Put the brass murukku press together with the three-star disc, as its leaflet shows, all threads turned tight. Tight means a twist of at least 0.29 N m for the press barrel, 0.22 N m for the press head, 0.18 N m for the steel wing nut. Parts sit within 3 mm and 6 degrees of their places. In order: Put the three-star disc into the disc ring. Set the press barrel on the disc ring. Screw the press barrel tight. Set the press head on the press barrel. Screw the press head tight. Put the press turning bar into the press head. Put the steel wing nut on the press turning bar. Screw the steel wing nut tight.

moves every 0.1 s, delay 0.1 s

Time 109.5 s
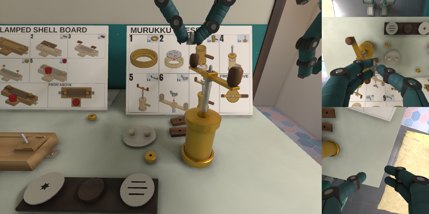C529 R569516317500600500595500531033t500474645i512525647m488525646e618462261 L511501311500600499400500506005t500511645i512489646m488489647e442436286 E501529

L512513502
L502509501
L500504500
hold
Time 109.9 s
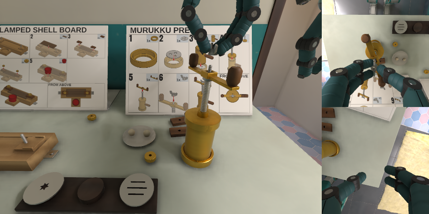C529 R569516317500600499595500531033t500474645i512525647m488525646e618462261 L518505312499600499400499505005t500511645i512489646m488489647e449439286 E501529

hold
L500503499501500502500
L500506499500500504500
L501507499500500503500
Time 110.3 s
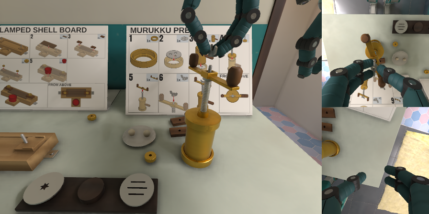C529 R569516317500600500595500531033t500474645i512525647m488525646e618462261 L518506312498600500400498505005t500511645i512489646m488489647e450439286 E501529

L501506500500500502500
L500504500
hold
hold
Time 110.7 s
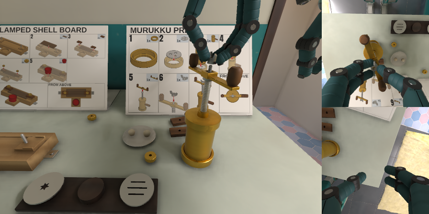C529 R569516317500600499595500531033t500474645i512525647m488525646e618463261 L519509311495600499400495505005t500511645i512489646m488489647e452441286 E501529

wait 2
L500501500
L499503500
L499505500
L500505500
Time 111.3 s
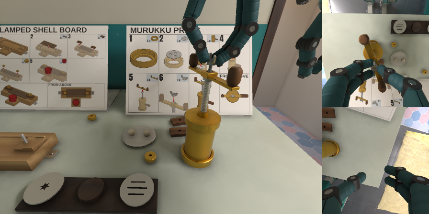C529 R569516317500600500595500531033t500474645i512525647m488525646e618462261 L518509311495600499400495505005t500511645i512489646m488489647e452441286 E501529

L500505499
L500504500
L500502500
hold
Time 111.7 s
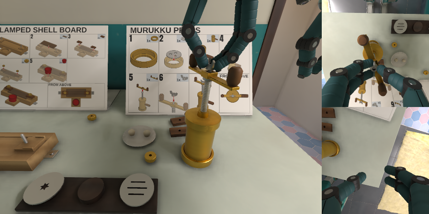C529 R569516317500600500595500531033t500474645i512525647m488525646e618462261 L518511311495600500400495505005t500511645i512489646m488490646e452442287 E501529

L500500500
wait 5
L500499500499524498500
L500499501498549496500i500501500m500501500
L500500501499558497500t500499500i500501500m500499500
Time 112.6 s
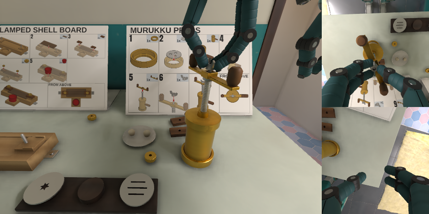C529 R569516317500600500595500531033t500474645i512525647m488525646e618463261 L518511311496600499402496520005t500511645i512488646m488490646e451442287 E501529

L500500501499559499500t500501500i500501499
L501499500499559500500t500502500i500499499m500497500
L502499500499558500500t500503500i500499499m500497500
L502499499500558500500
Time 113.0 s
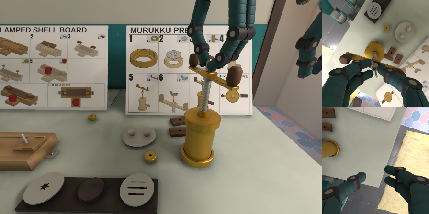C529 R569516317500600500595500531033t500474645i512525647m488525646e618462261 L519511312500600499453500588008t500513646i512486647m488489646e449446288 E501529

L502499499500558500500
L501499498500559501500i500503499m500499500
L501499497500559501500
L500499497500558500500i500504498
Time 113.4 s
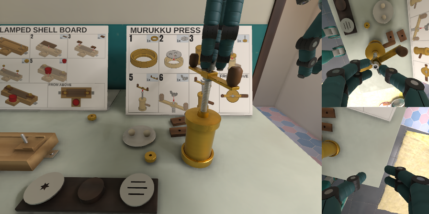C529 R569516317500600500595500531033t500474645i512525647m488525646e618462261 L519511311500600500538501592013t500515646i512483647m488487646e449449289 E501529

L499499497499558500500t500499499i500504498
L498499498499558501500i500504499
L498499498500558501500t500498499
L498499499500559500500i500503499
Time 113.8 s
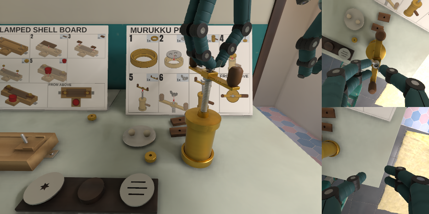C529 R569516317500600500595500531033t500474645i512525647m488525646e618462261 L519510310499600499596501529013t500516646i512485646m488486646e448451289 E501529

L498500500499559500500i500503499
L497500501499558501500
L498500502500559501500t500497499
L499500502500559500500
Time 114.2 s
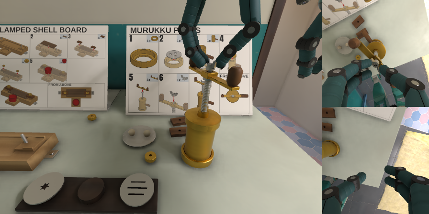C529 R569516317500600500595500531033t500474645i512525647m488525646e618462261 L518510310499600499583500444012t500515645i512486646m488486646e447452289 E501529

L499500502499558500500
L499500503499558501500
L500500503500558501500
L501500502500559500500
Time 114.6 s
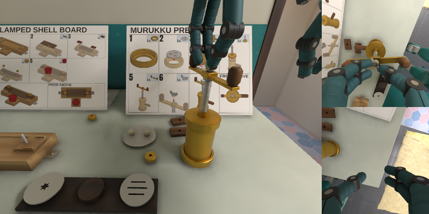C529 R569516317500600500595500531033t500474645i512525647m488525646e618462261 L517510311499600499510499400011t500514645i512486646m488486646e447454290 E501529

L501500502499559500500
L502500502499559501500
L503500502500555501500
L502500501500534500500
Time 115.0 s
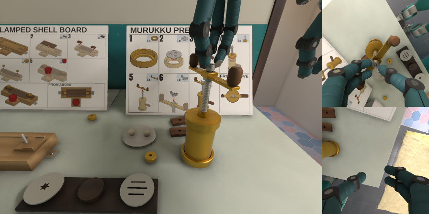C529 R569516317500600500595500531033t500474645i512525647m488525646e618462261 L518510312499600499428499430011t500514645i512486646m488486646e448455290 E501529

Li500502500
Li500501500
hold
L500499500500496500500
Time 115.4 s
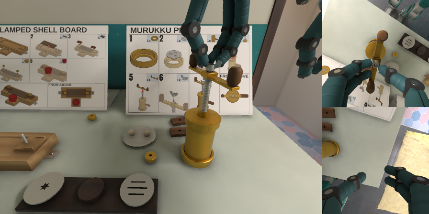C529 R569516317500600500595500531033t500474645i512525647m488525646e618462261 L518510313500600500411499455011t500514645i512487646m488486646e448456290 E501529

L499497499500475500500
L498494498501453500500
L498493498501443500500t500501500
L498493497500441499500i500499500
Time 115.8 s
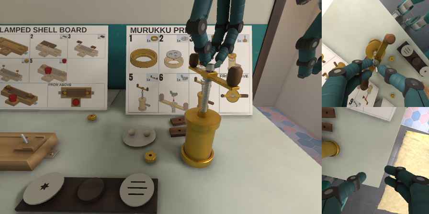C529 R569516317500600499595500531033t500474645i512525647m488525646e618462261 L518509312499600500433499426009t500513645i512487646m488486646e448455290 E501529

L499495497500441499500t500498499i500502499m500503499e498491499
L500497497500441500500t500501500i500499500m500499500
L500499498501441500500t500496499i500503500m500503499
L501500498501442499500t500492497i500506498m500507498
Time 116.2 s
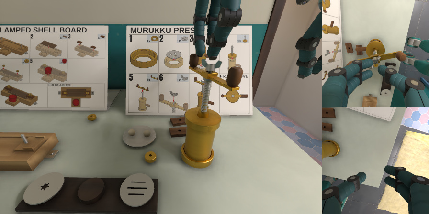C529 R569516317500600500595500531033t500474645i512525647m488525646e618462261 L517507311499600499516500401008t500513644i512488646m488487646e447451289 E501529

L502500498500441499500t500487494i500510496m500511496
L502500498500441500500t500490496
L502500498501441500500t500507503i500495502m500495502
L503500499501441499500t500510505
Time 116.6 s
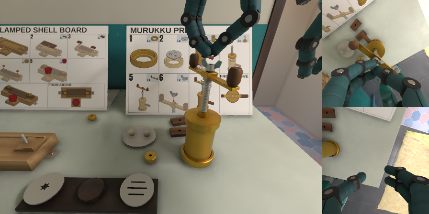C529 R569516317500600499595500531033t500474645i512525647m488525646e618463261 L518507310499600499587500451000t500504641i512495643m488495643e448450289 E501529

L503500500500441499500
L502501501500441500500i500497502
L502502501501441500500
L503505501501446500500
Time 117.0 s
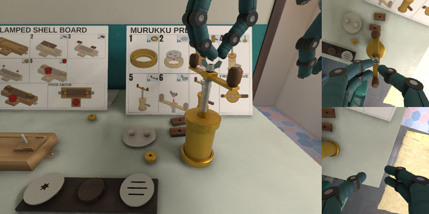C529 R569516317500600500595500531033t500474645i512525647m488525646e618463261 L519507310499600499593501538008t500513645i512488646m488488646e449448288 E501529

L502508500500468499500
L500509500500495500500
L498506500500525500500
L498503499499547500500
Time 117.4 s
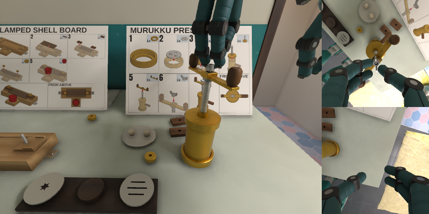C529 R569516317500600500595500531033t500474645i512525647m488525646e618463261 L520510310499600500565501576009t500513645i512487647m488488646e449448288 E501529

L497501499499557500500
L497500499500559501500
L497500499500559501500
L498500500499558500500
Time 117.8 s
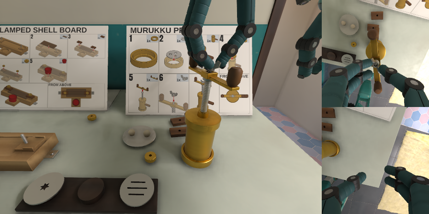C529 R569516317500600500595500531033t500474645i512525647m488525646e618463261 L519510310500600500600501507010t500515646i512487647m488488646e448451289 E501529

L498500501499558500500i500501499
L498500502500558500500t500498500
L498500502500558500500
L499500502500559501500t500498499i500502499
